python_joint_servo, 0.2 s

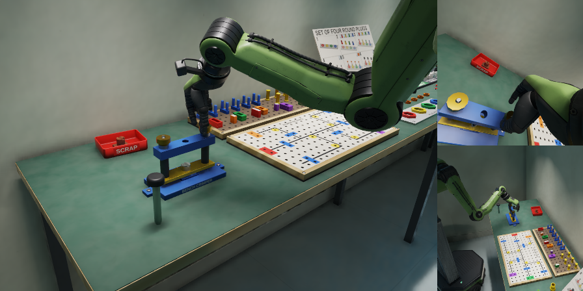R joints 6 29 108 -91 49, 478 -379 885, -4 -4 -100, 69 -73 0, 25, tips 16 19 124, 15 74 126, 6 43 74, -10 40 66. Torso joints 747. Base. Camera 208 303 1174, 28 -86 -42, -95 -32 2
arm.servo_j([0.108, 0.512, 1.886, -1.589, 0.848])
arm.gripper.move(0.025)
arm.move_thumb(0.016, 0.019, 0.124)
arm.move_index(0.015, 0.074, 0.126)
arm.move_middle(0.006, 0.043, 0.074)
arm.move_ring(-0.010, 0.040, 0.066)
torso.move(0.747)
base.move(0.000, 0.000, 0.000)

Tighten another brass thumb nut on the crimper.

arm.servo_j([0.083, 0.516, 1.916, -1.578, 0.708])
arm.gripper.move(0.023)
arm.move_thumb(0.016, 0.020, 0.124)
arm.move_index(0.015, 0.073, 0.125)
arm.move_ring(-0.010, 0.041, 0.065)
